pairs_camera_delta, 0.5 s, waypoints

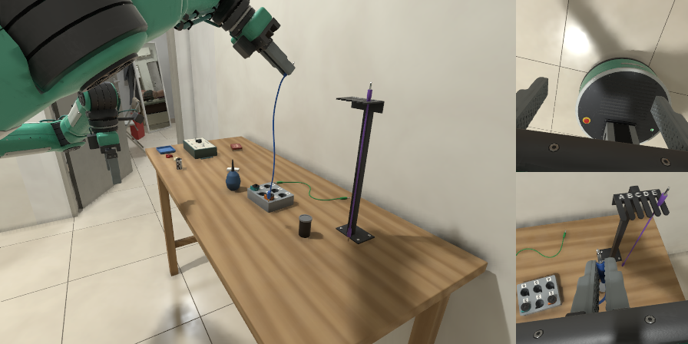R 60 -221 605, 72 57 40, 40 15 -91, 8. L -408 1 800, -1 93 37, 54 31 -78, 110. Camera 427, 1 -93 -37

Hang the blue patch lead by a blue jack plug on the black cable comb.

R: position x=+64 y=+16 z=-57 rotation rx=+12.5 ry=+24.4 rz=-9.2 grip=-8 | L: position x=+0 y=+0 z=+0 rotation rx=+0.1 ry=+0.0 rz=+0.0
